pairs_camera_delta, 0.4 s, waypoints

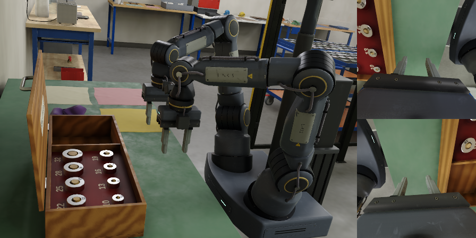R -69 5 1207, -12 92 37, -95 0 -31, 50. L -11 81 1032, -12 92 37, 95 0 32, 49. Base. Camera 616, 12 -92 -37

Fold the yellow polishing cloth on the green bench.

R: position x=+0 y=+0 z=+0 rotation rx=-0.1 ry=+0.0 rz=+0.0 | L: position x=+0 y=+0 z=+0 rotation rx=-0.1 ry=+0.0 rz=+0.0 | base forward=+0 left=-89 turn_left=+0.0
